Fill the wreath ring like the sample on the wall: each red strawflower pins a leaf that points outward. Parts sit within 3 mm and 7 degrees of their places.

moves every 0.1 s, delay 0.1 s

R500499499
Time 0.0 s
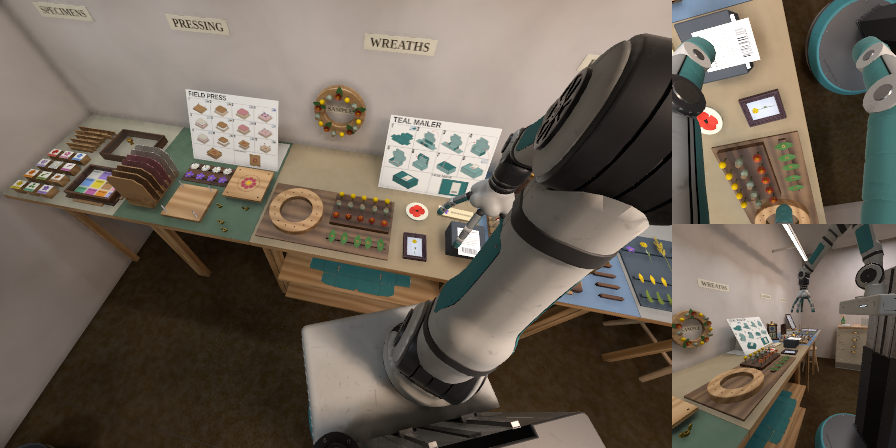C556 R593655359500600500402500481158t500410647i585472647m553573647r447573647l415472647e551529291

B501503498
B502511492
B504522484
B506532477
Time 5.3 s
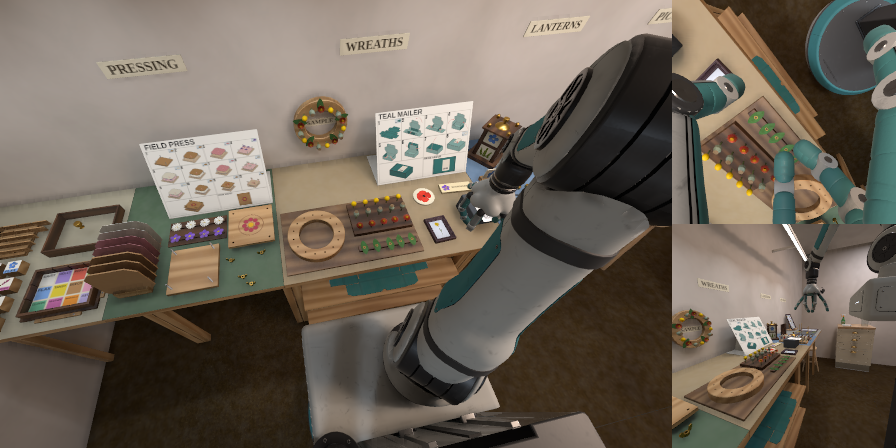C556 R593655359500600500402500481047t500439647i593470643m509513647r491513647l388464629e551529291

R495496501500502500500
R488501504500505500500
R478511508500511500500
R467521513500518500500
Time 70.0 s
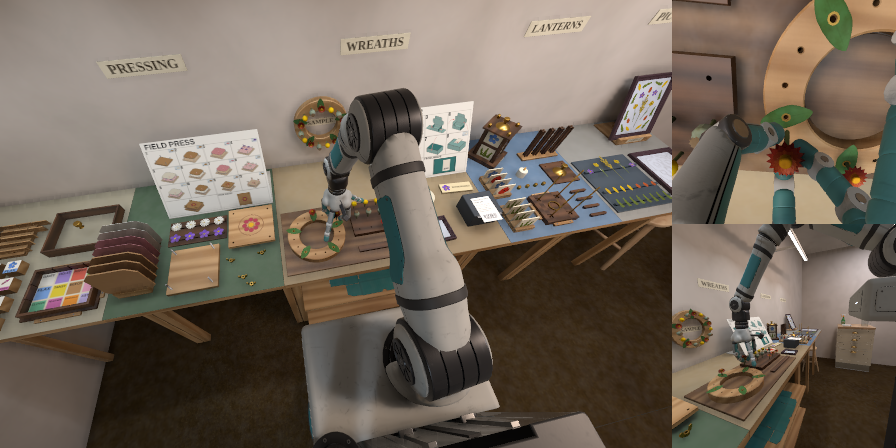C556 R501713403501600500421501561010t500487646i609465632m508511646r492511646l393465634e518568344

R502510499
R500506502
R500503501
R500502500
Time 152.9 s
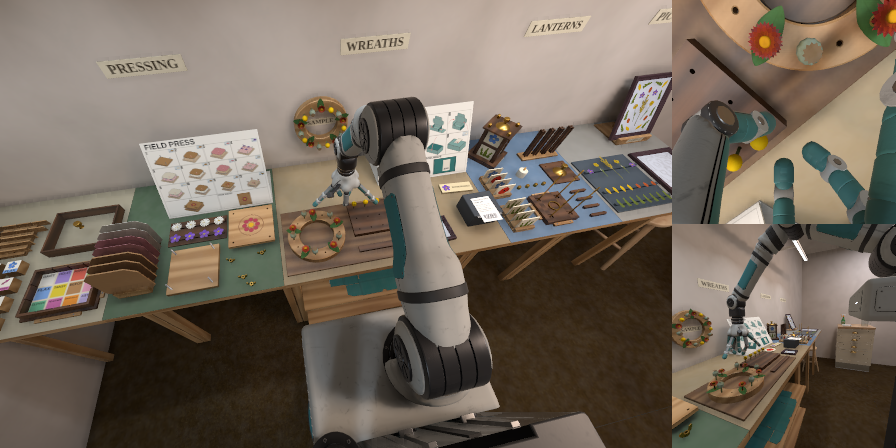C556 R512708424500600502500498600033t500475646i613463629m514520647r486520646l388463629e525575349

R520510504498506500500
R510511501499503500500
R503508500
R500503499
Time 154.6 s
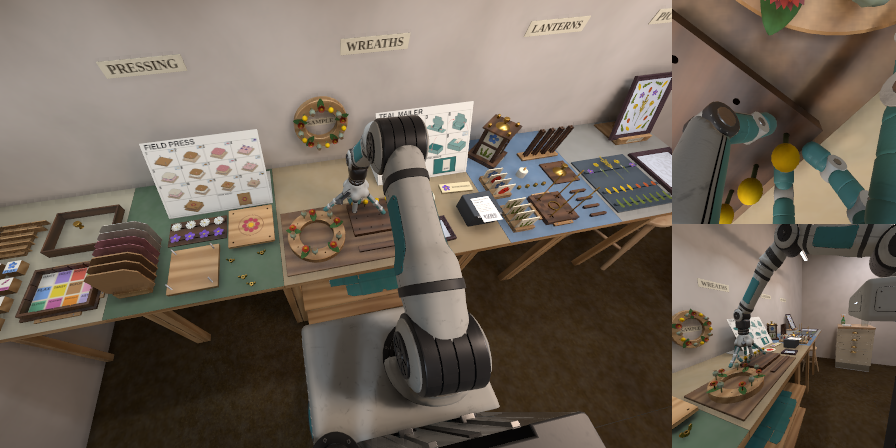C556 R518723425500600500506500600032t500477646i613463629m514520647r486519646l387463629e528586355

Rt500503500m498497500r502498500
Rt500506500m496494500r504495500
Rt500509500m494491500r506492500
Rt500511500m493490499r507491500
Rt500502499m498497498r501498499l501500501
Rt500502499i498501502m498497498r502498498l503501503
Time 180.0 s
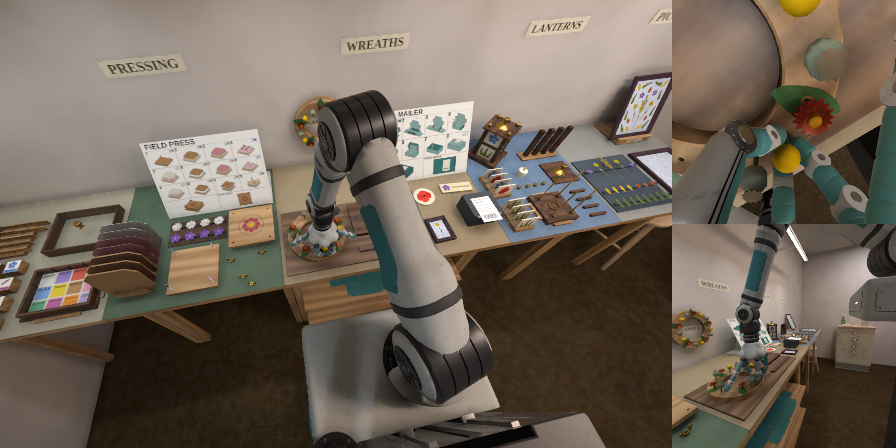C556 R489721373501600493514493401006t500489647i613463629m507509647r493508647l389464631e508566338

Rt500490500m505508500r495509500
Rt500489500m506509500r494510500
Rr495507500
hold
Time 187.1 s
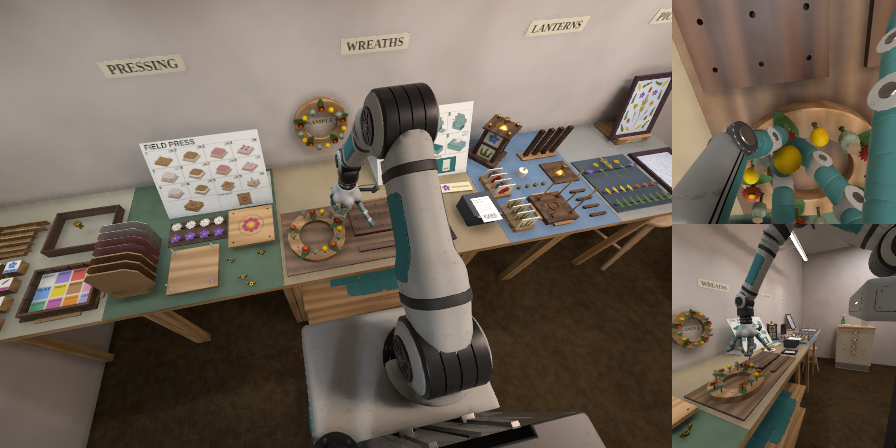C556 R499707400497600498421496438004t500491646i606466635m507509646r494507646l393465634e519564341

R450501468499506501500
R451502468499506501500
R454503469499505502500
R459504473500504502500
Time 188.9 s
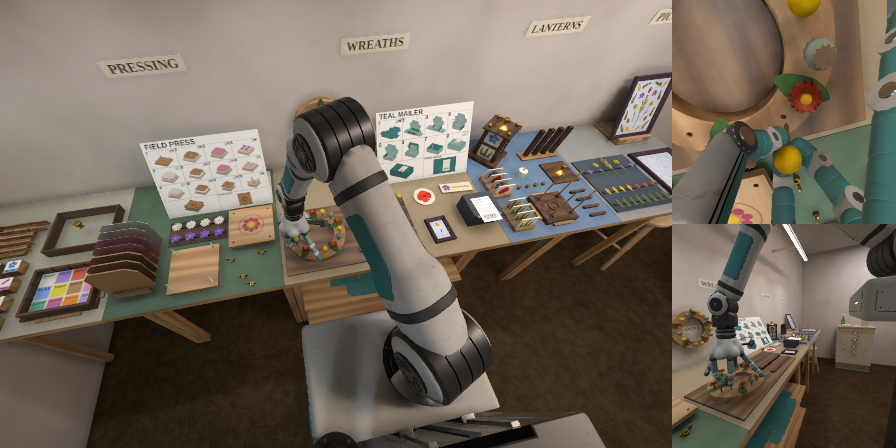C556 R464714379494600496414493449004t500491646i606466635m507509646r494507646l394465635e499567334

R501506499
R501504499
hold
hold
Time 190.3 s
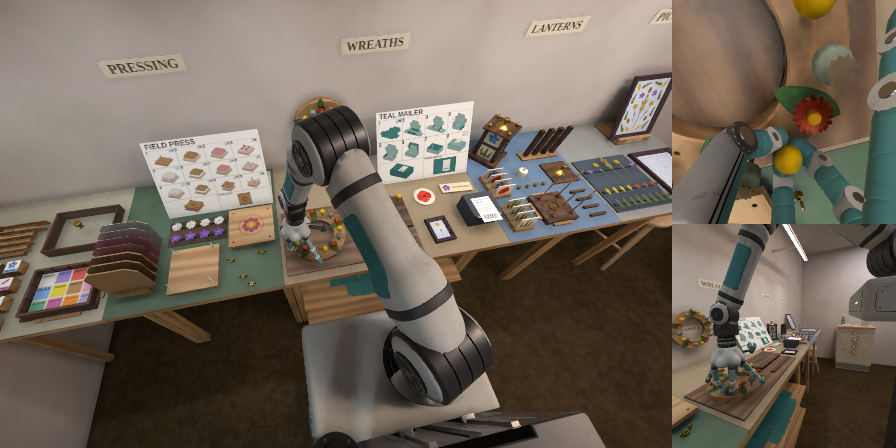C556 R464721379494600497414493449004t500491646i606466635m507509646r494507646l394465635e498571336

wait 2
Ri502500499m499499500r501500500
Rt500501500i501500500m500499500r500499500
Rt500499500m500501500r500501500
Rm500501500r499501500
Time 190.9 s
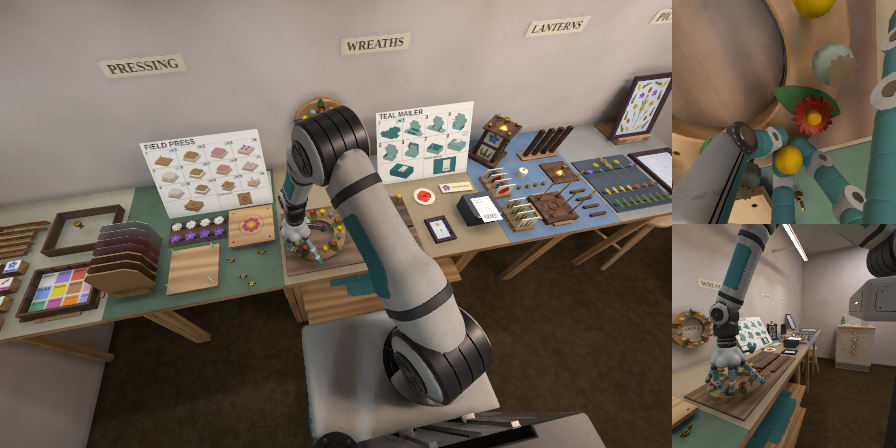C556 R464721379494600497414493449004t500491646i607465635m508509647r493507646l394465635e498571336

Rt500498500m501502500r499502500
Rt500498500
Rt500494500m503504500r497504500
Rt500491500i504498496m504507500r495507500l496499497
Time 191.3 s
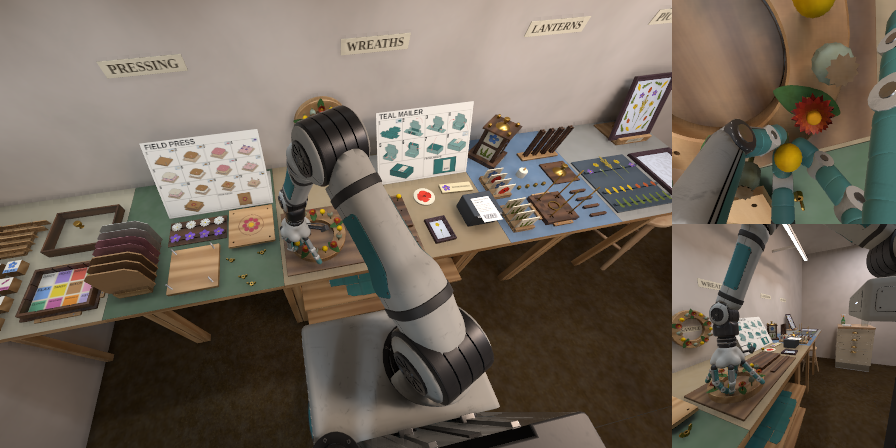C556 R464721379494600497414493449010t500488646i605466636m509511647r492509646l394465635e498571336

Rt500488500i505498496m506509500r494510500l495499496
Ri504499497m504507500l495499496
Ri504499497m502504500l496499497
Ri504499496
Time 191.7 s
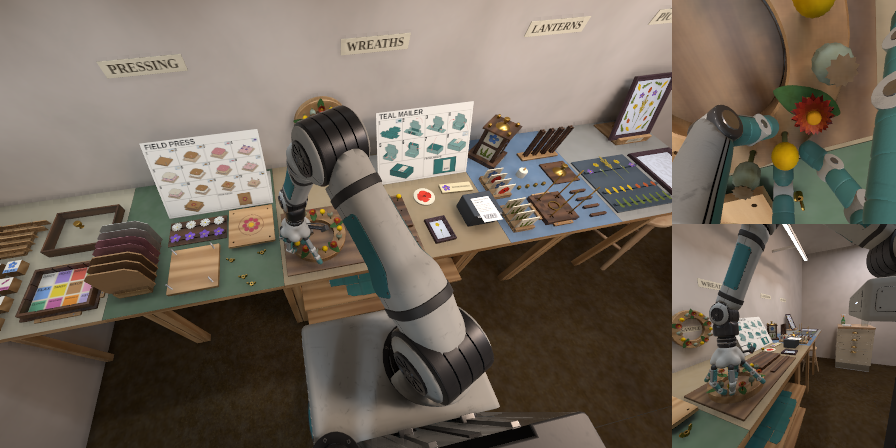C556 R464721379494600497414493449030t500477646i609465633m514519647r487518646l389464631e498571336

R501494500
R501486500i503499497l499500499
R505476501500501500500l498499498
R512468504500502500500
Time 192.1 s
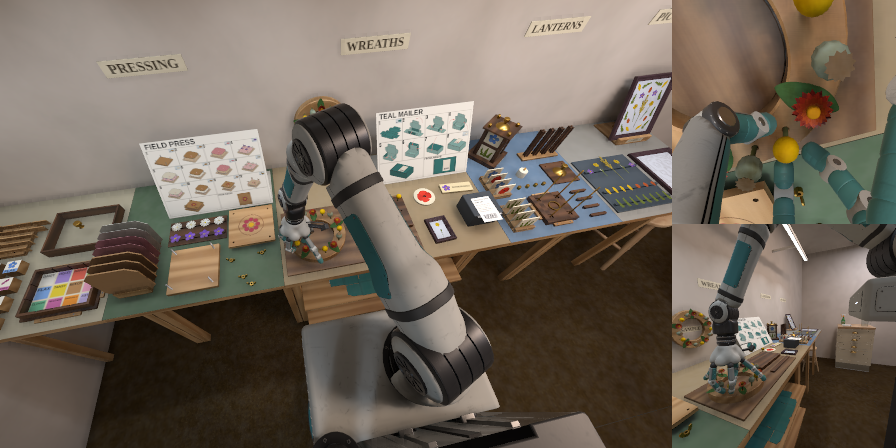C556 R465715379494600497414493450032t500476646i612464630m514520647r486519646l389464631e500567334

R526472513500505500500
R544485523500509500500l499500499
R556495530500513499500
R559498533500515499500
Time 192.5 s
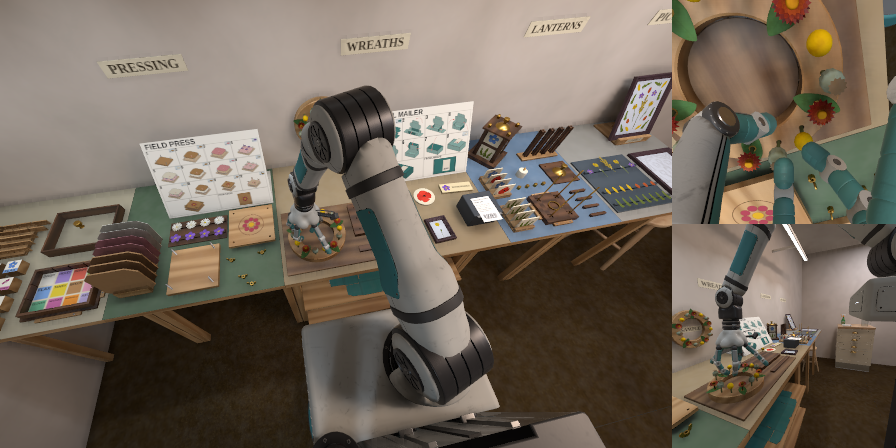C556 R479707387494600497409493459032t500476646i612464629m514520647r486519646l387463629e511562337

R559499532501516499500
R559499531501517498500l498499498
R558499531500517498500
R558499532500518498500
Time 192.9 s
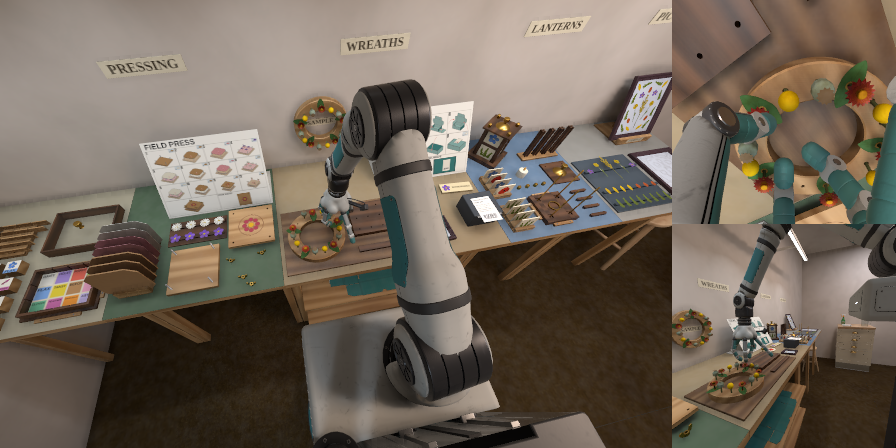C556 R504707402495600499402495483032t500476646i612464629m514520647r486519646l388464630e524564343

R559499532501518498500l499500499
R559500532501517498500
R559500532500517499500
R558501531500517499500
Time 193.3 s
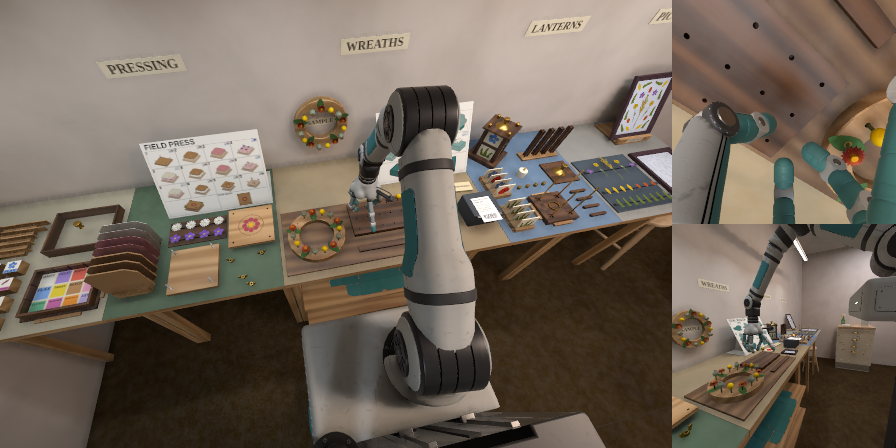C556 R533707419497600500401497514032t500476646i612464629m514520647r486519646l387463629e538570348

R556502530500515498500
R551503528500512498500
R542504523500509498500
R532506517500506498500
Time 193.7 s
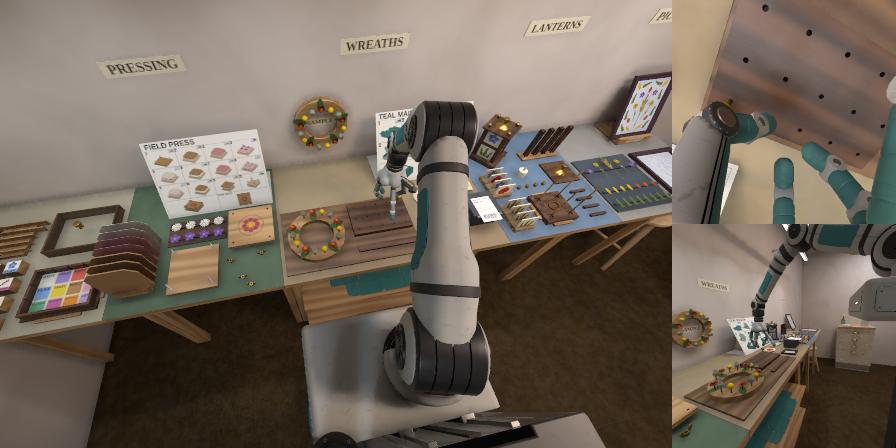C556 R556709431499600499405499532032t500476646i612464629m514520647r486519646l387463629e548581353

R521506511501504499500
R512506506501503499500
R505504502
hold
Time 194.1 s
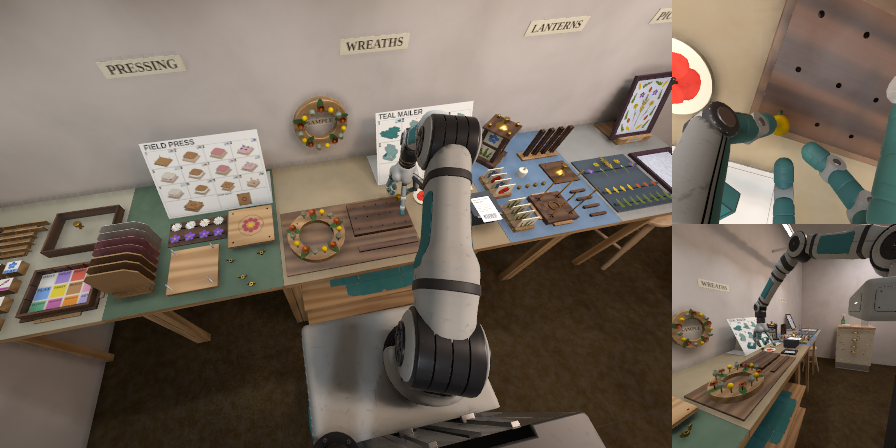C556 R562712435500600500407500537032t500476646i612464629m514520647r486519646l387463629e551587355

R500499499
hold
hold
R501509499
R501519500
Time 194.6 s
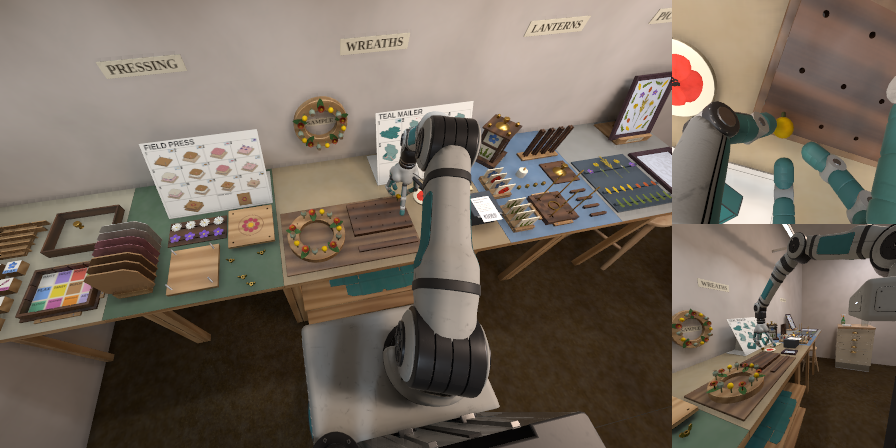C556 R562713435501600500407500537032t500476646i612464629m514520647r486519646l387463629e551588355

R501521500
R501516500
R501511499
R500507499
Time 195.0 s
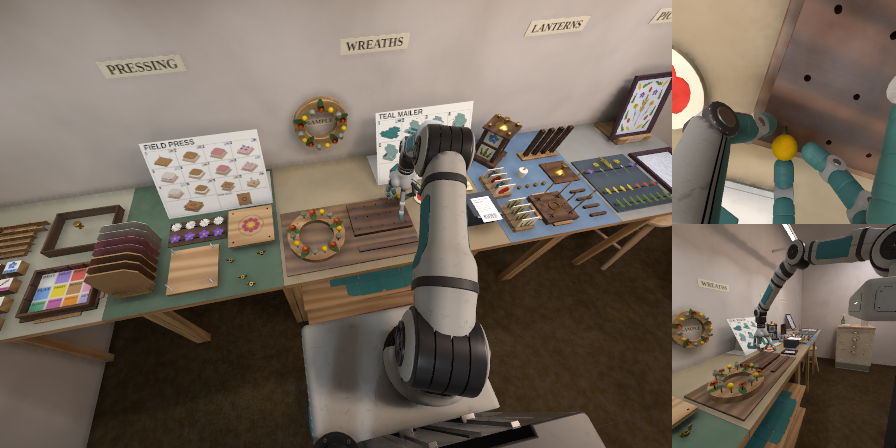C556 R563722435500600500407500537032t500476646i612464629m514520647r486519646l387463629e551594357

R500503499
R500500499
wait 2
Rt500503500m498497500r502498500
Rt500506500m496494500r504495500
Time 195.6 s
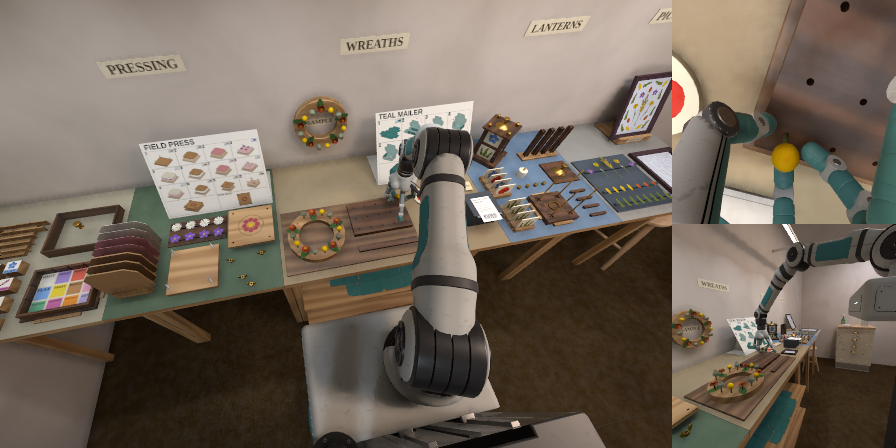C556 R563723435501600500407500537032t500476646i612464629m514520647r486519646l387463629e551595357

Rt500509500m494492500r505493500
Rt500510501m493491500r506491501
Rt500502499i499500501m499498498r501498499l501500501
Rt500502499i497501503m498497499r502498499l504501503
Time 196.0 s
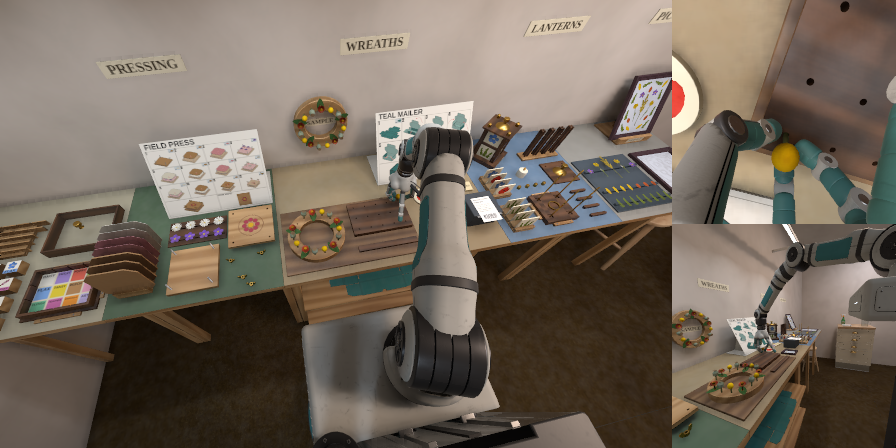C556 R563723435501600500407500537012t500486647i612464629m508511647r492511647l387463629e551595357

Rt500502500i501500500m499497500r502498500l501500500
Rt500501500i501500499m500500501r501499500
Rt500501499i499500500m500499499r501498499l501500501
Rt500501500i501500499m499499500r501499500l498499499
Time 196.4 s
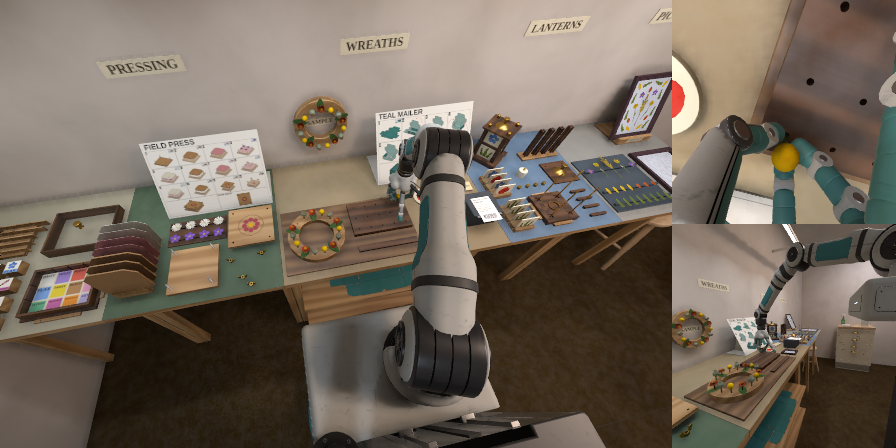C556 R563723435501600500407500537010t500487646i612464630m508510647r492510647l389464630e551595357

Rt500500501i502499498m499499500r500499500
Rt500501500i502499498m498499500r501499500l502501502
Rt500501499i500500499m498498499
Rt500502499i499500500r502498499
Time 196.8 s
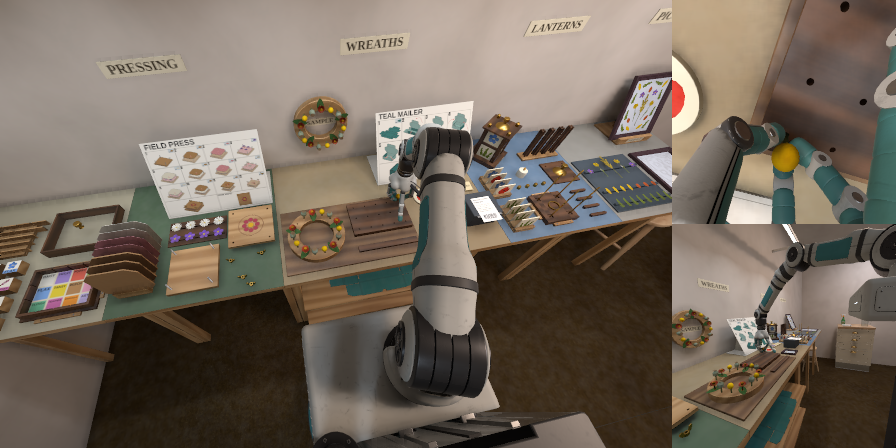C556 R563723435501600500407500537008t500488646i609465633m507509646r492509646l390464631e551595357

Rl503501503
Ri502499498l504501503
R500497499l503501502
R500493499i503499497l501500500
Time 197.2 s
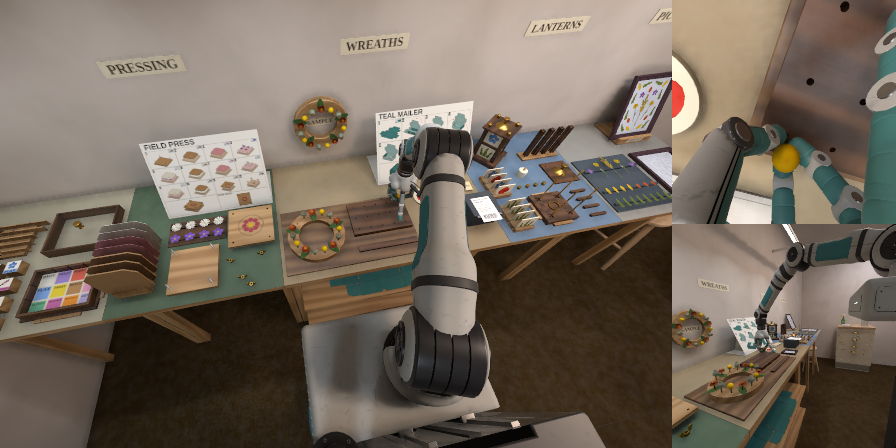C556 R563722435501600500407500537006t500489646i606465636m507508646r493508646l394466635e551595357

R500488499l501500500
R501484499
R501481499
R500478499500500501500
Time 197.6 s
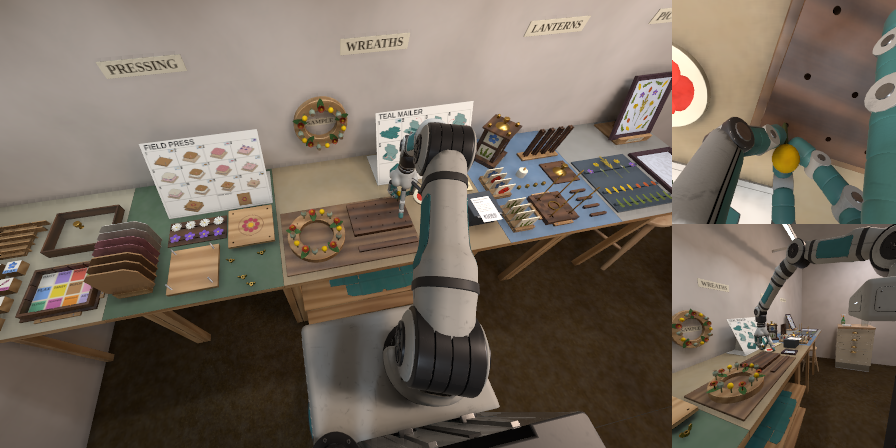C556 R563715435500600500407500537006t500489646i604466637m507508646r493508646l395466635e551590356

R494476497
R485474495
R469476490500501501500
R453481485500503501500
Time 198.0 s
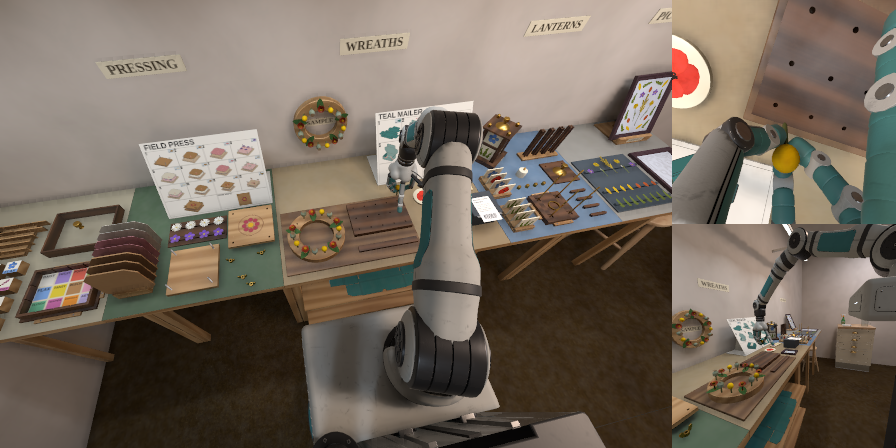C556 R553705432499600500408499538006t500489646i604466637m507508646r493508646l395466635e548580353

R443486482500503501500
R439491481501503501500
R438494480501504501500
R437496480500504501500
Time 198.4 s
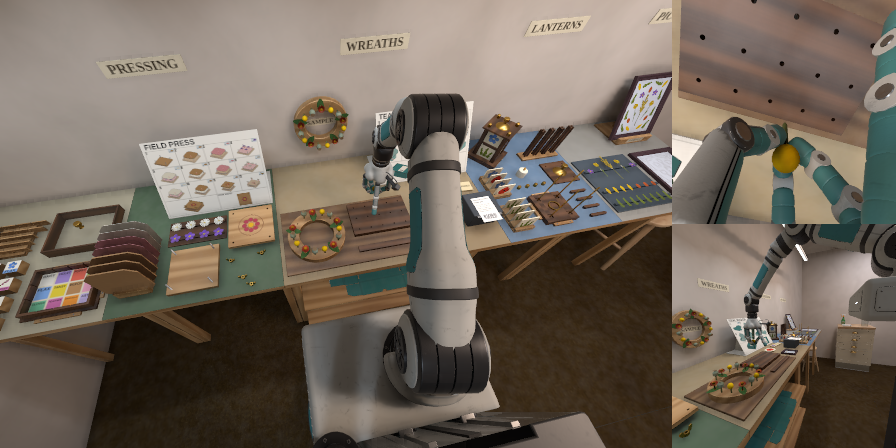C556 R529702425498600502410498543006t500489646i604466637m507508646r493508646l395466635e535570348

R437498480500504502500
R438499480500504502500
R438498480500505501500
R438499480500504501500
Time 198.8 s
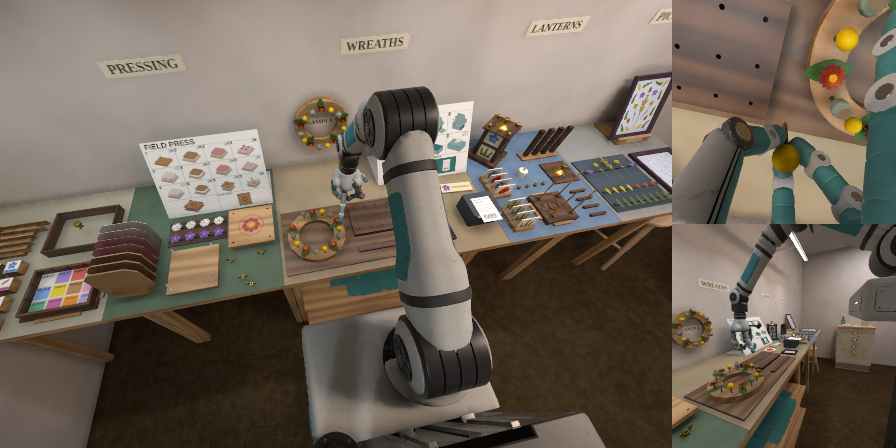C556 R501701416497600502413497549006t500489646i604466637m507508646r493508646l395466635e521567344

R438500480500504502500
R439500480501504502500
R443504481501503501500
R451511484500502501500
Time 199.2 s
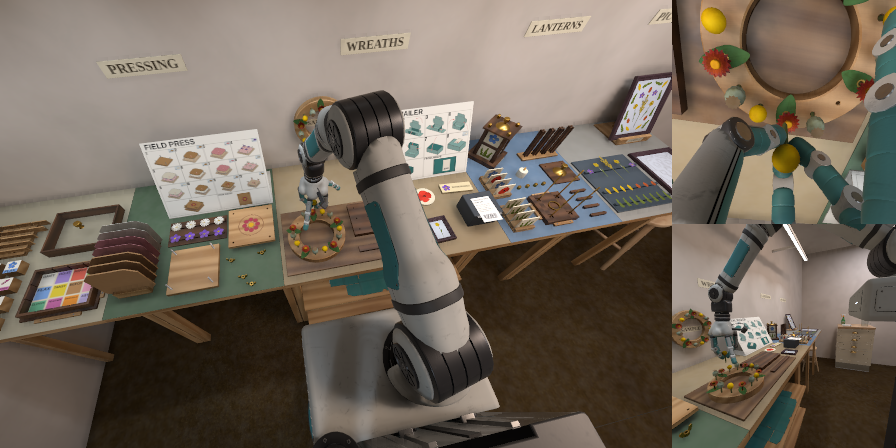C556 R473702408496600503416495554006t500489646i604466637m507508646r493508646l395466635e508568340

R464517488500502502500
R480520493
R492517497
R498511498
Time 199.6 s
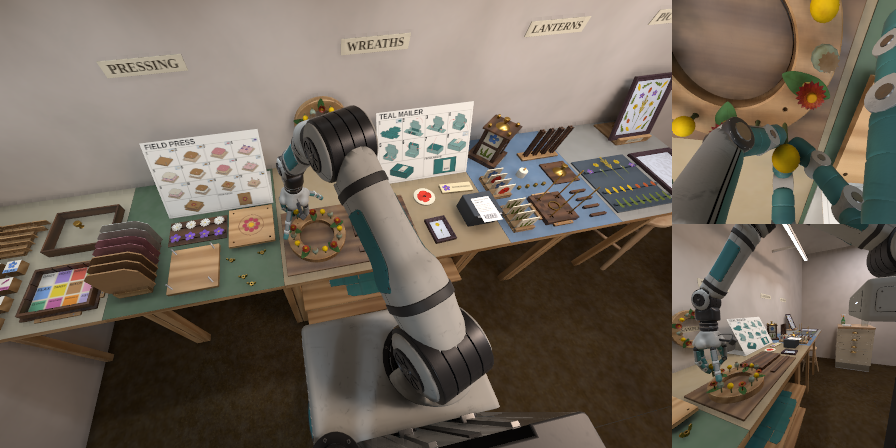C556 R462711405495600503417494555006t500489646i604466637m507508646r493508646l395466635e501575340

R501505499501500501500
hold
hold
hold
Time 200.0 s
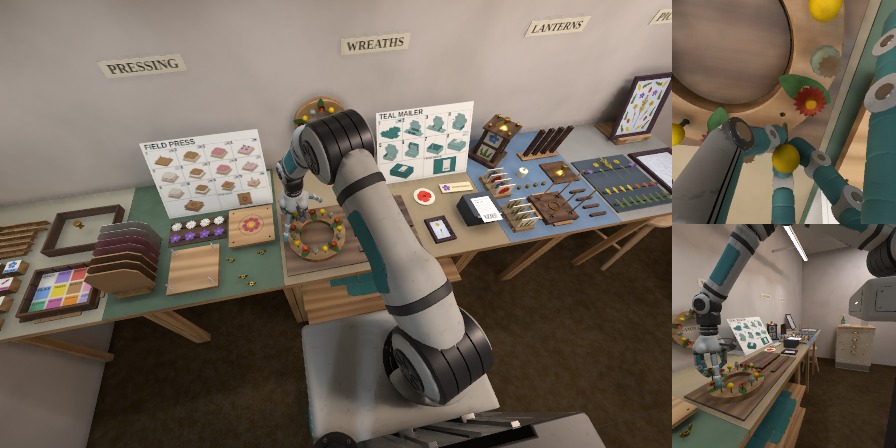C556 R462712405494600504417493555006t500489646i604466637m507508646r493508646l395466635e501576341

hold
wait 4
R502503499
R503507499
R502508500
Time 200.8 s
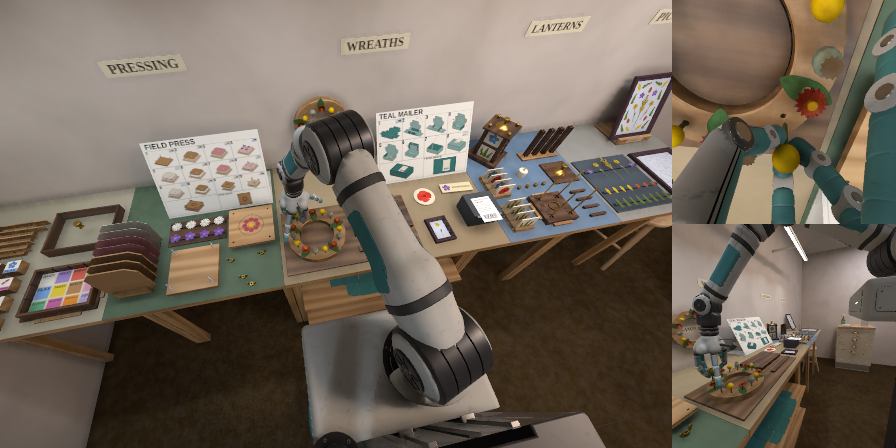C556 R463714405494600504417493555006t500489646i604466637m507508646r493508646l395466635e501577341

R501507500
R501505499
R501504499
hold
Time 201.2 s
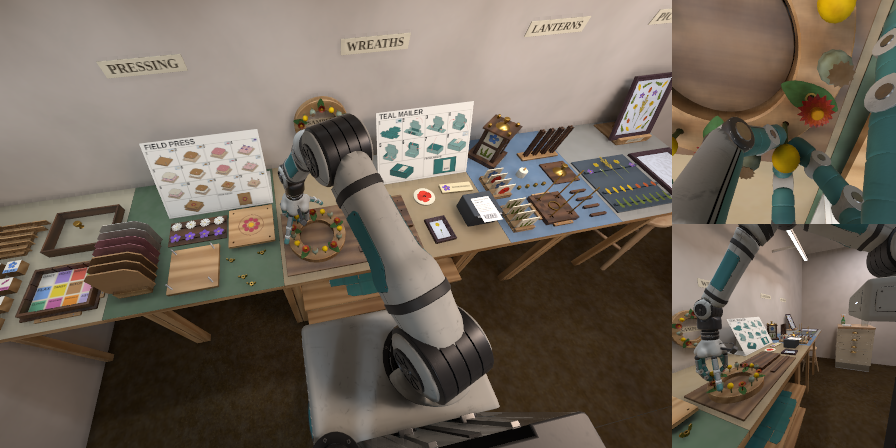C556 R463717405494600504417493555006t500489646i604466637m507508646r493508646l395466635e500579342

hold
hold
hold
R501502499
R501506499
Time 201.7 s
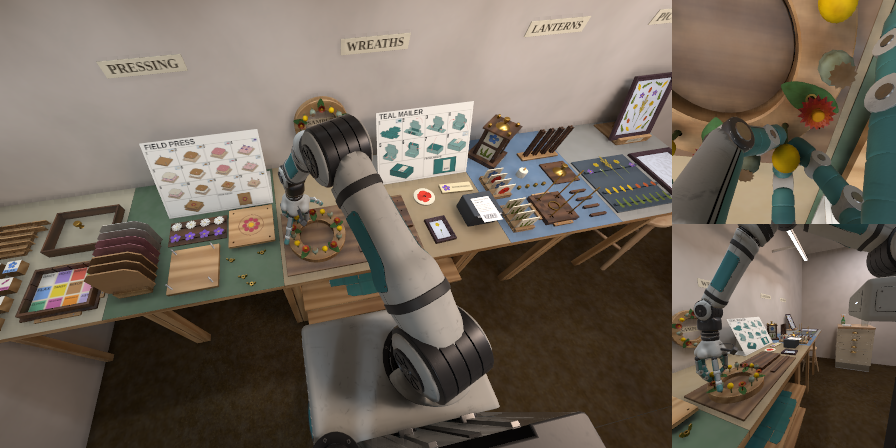C556 R462717405494600504417493555006t500489646i604466637m507508646r493508646l395466635e500579342

R502507499
R502506498
hold
R501500499
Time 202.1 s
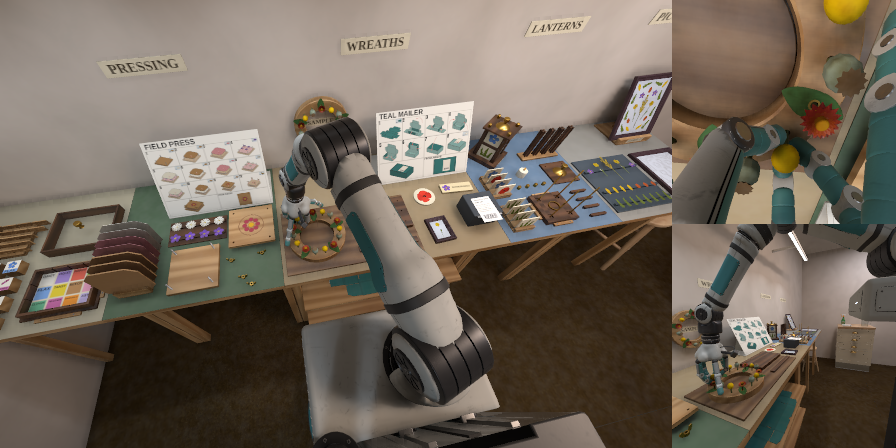C556 R463721404494600504417493555006t500489646i604466637m507508646r493508646l395466635e500581343

hold
Rt500499501i509497492m499500500r501500500l492498494
Rt500500501i506498495l495498496
Rt500489504m506509503r494509503l495498496
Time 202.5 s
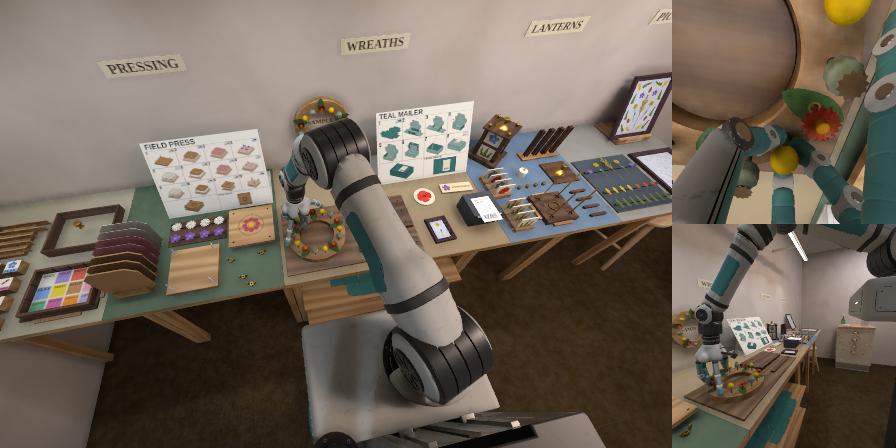C556 R463721405494600504417493555006t500489646i608465634m507508647r493509646l390464631e500581343

Rt500474503i504499496m516523503r483524503l497499498
Rt500460500i504499496m522532500r477533500
Rt500465499m522530498r482526499
R501499499t500476497i503499498r486519497
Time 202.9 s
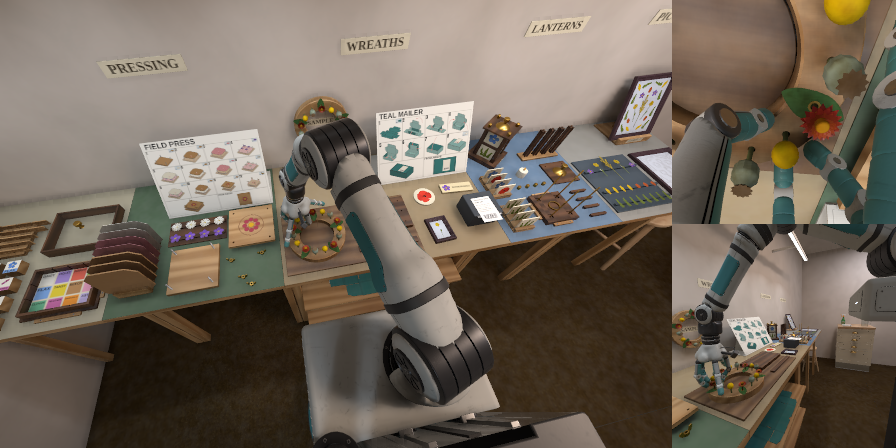C556 R463721405494600504417493555064t500458649i609464632m523531649r476532649l388463629e500581343

Rt500490498
Ri503499497m503505499r496506499
hold
Rm500501500
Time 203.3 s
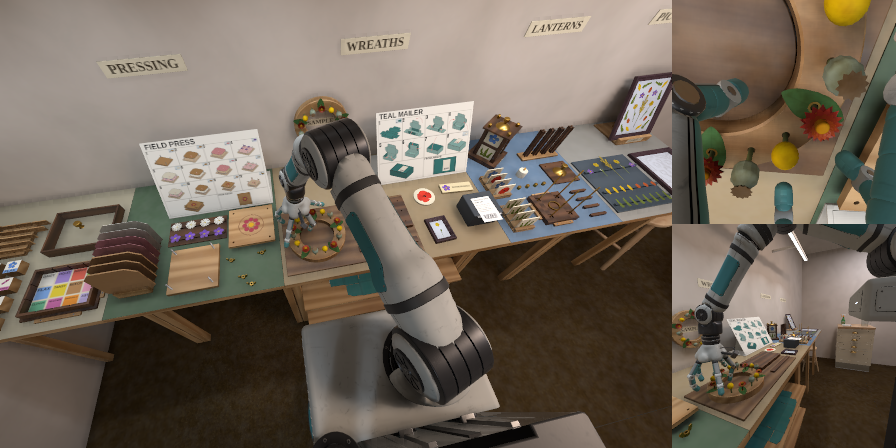C556 R463721405494600504417493555098t500443646i612463630m534546646r467546646l389464631e500581343

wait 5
R501498499499500499500
R501497499
R501490500
R501481500500500499500
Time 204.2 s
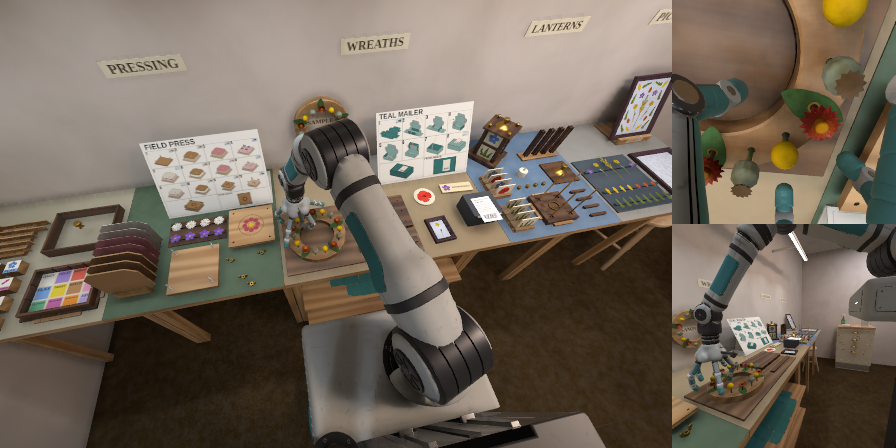C556 R463719404495600503417494555098t500443646i613463629m534546647r467546647l389464631e500580343

R501471499
R501464498
R502456498499500499500
R504450496
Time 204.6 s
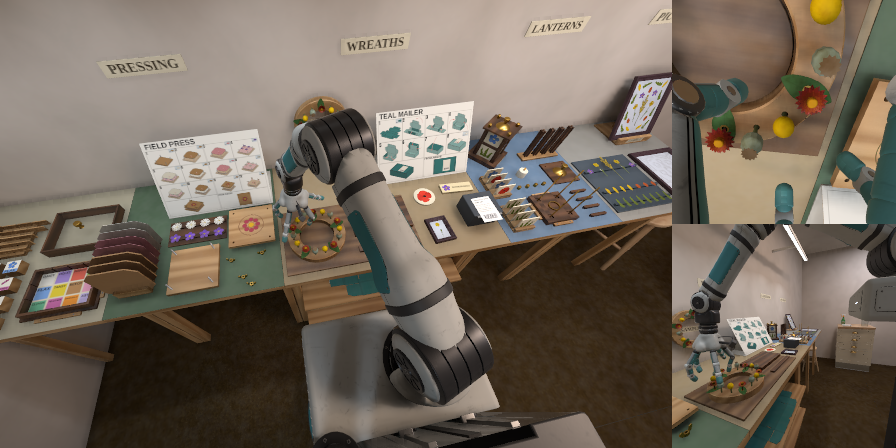C556 R463704404497600503417496555098t500443646i613463629m534546647r467546647l389464631e502570338

R508444490
R513442482499500499500
R521448472
R528458463499500499500
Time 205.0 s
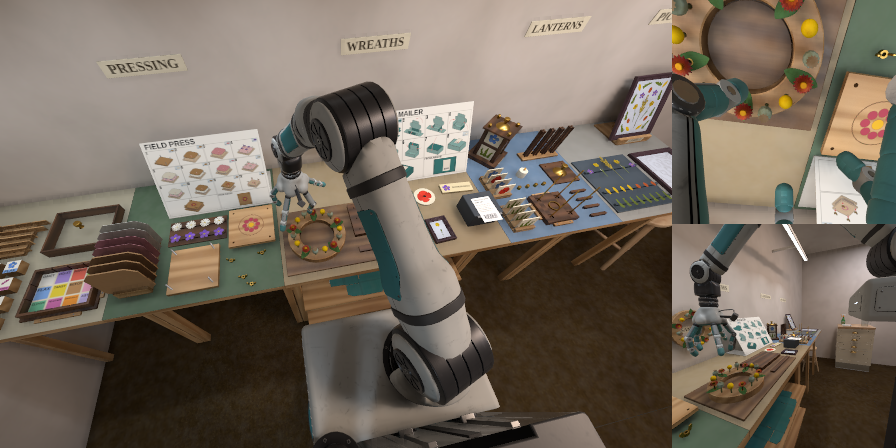C556 R468680397498600502417497555098t500443646i613463629m534546647r467546647l389464631e509552326

R533473455499500499500
R536487450
R537495449499500499500
R536498451498500499500
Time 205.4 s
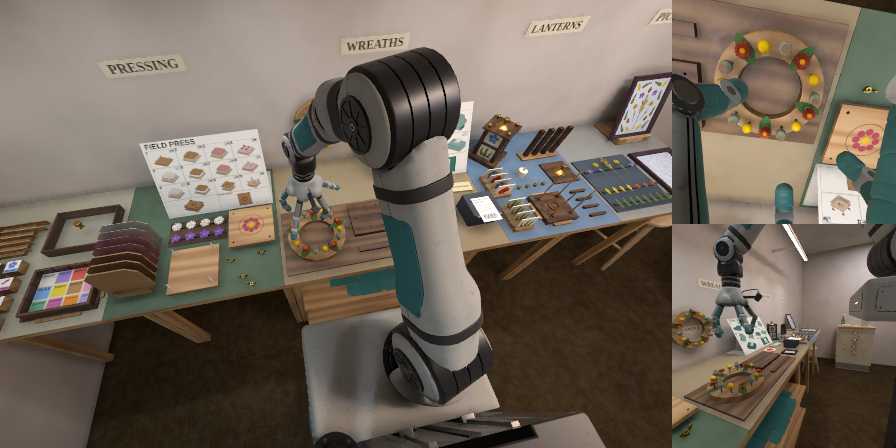C556 R481672379498600502417498555098t500443646i613463629m534546647r467546647l389464631e519538311

R530500459
R523501468499500498500
R517501477
R512501483
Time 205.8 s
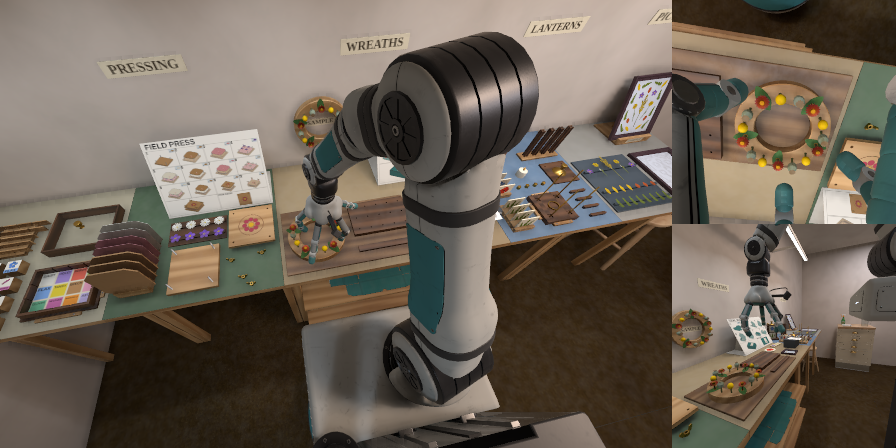C556 R493672362500600501417500555098t500443646i613463629m534546647r467546647l389464631e524533302

R508501491
hold
R501499500
hold
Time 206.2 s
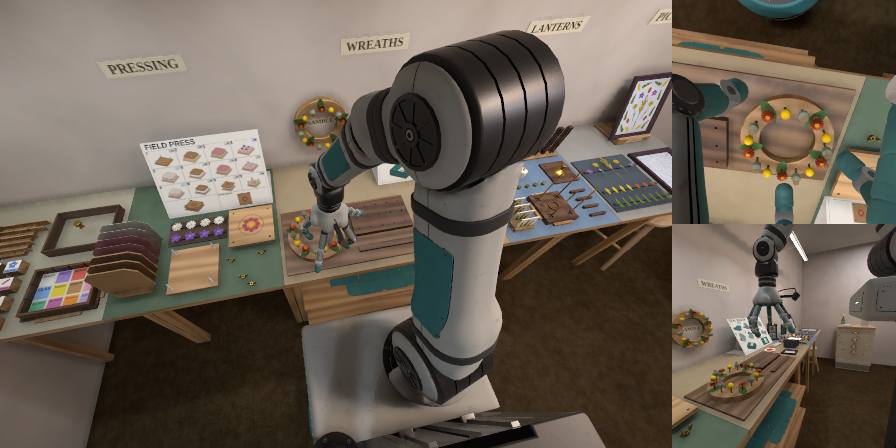C556 R495673359501600500417500555098t500443646i613463629m534546647r467546647l389464631e525532301

hold
hold
hold
hold
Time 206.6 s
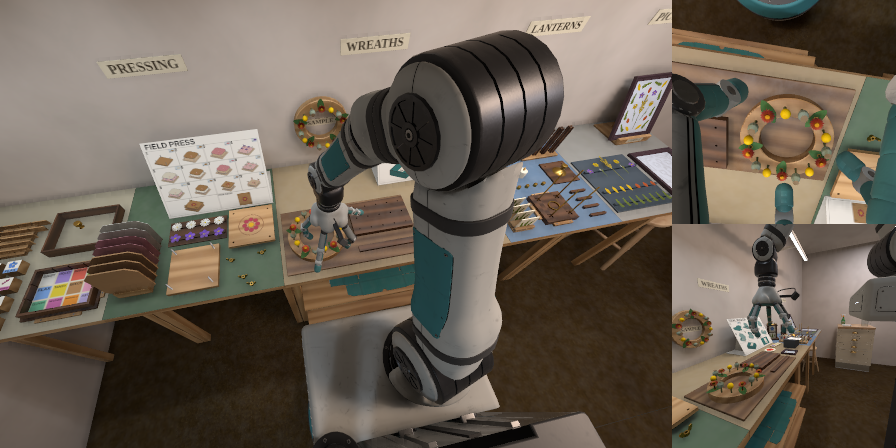C556 R495673359501600500417500555098t500443646i613463629m534546647r467546647l389464631e525532301

hold
hold
hold
hold
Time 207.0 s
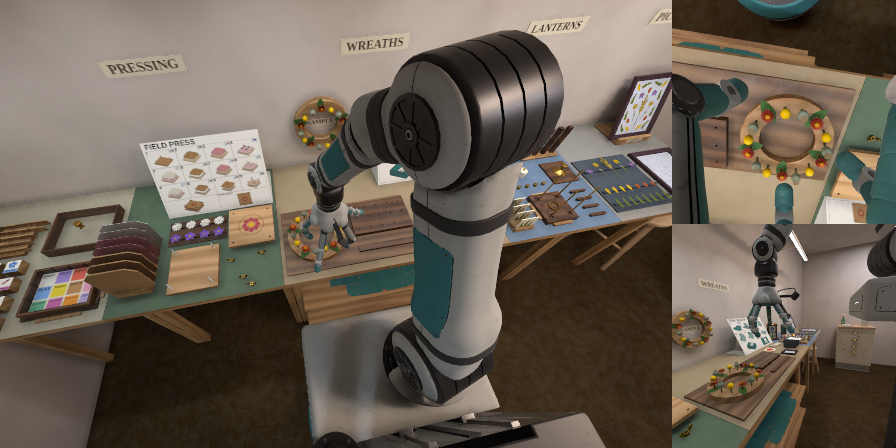C556 R495673359501600500417500555098t500443646i613463629m534546647r467546647l389464631e525532301

done
